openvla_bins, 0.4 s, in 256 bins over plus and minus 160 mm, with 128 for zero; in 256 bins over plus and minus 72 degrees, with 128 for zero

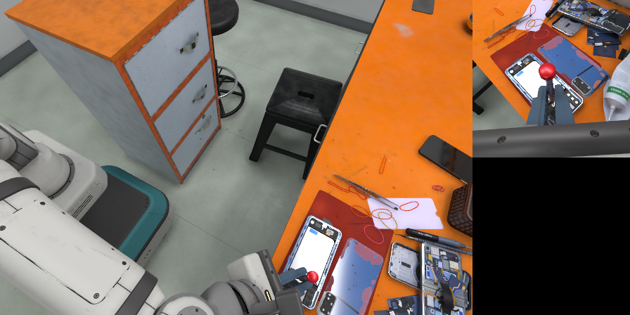R 104 196 388, 73 7 68, 34 83 -45, 8. Camera 516, -1 -47 -88

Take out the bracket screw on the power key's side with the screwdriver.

129 129 127 128 116 108 0
